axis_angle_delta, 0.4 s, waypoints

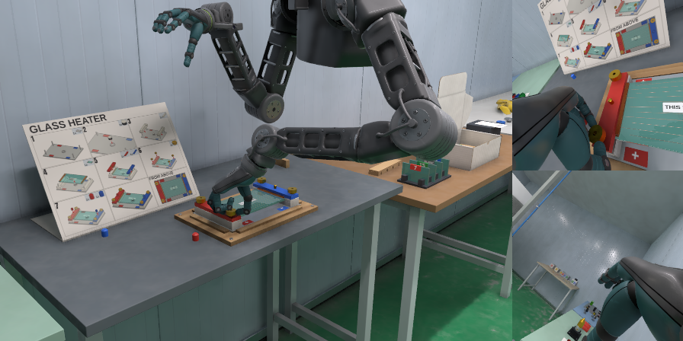R 419 42 449, 46 54 -70, 44 54 71, 96, tips 15 -12 123, 21 106 124, 4 106 125, -13 107 122. L 321 161 48, -1 0 -100, -94 34 1, 13, tips 17 -27 107, 17 -67 108, 6 -44 73, -10 -41 65. Base. Camera 528 1296 546, -22 -92 -31, -97 23 0

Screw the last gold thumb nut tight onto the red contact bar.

right position: 0.0 -0.1 0.0; rotation: -0.50 -0.65 -0.57 0.1
left position: -0.2 0.1 0.0; rotation: 0.01 0.00 1.00 54.0; gripper: 1.3; thumb: 0.1 0.0 0.0; index: 0.0 0.1 0.0; middle: 0.0 0.0 0.0; ring: 0.0 0.0 -0.1
base: 0.0 0.0 0.0
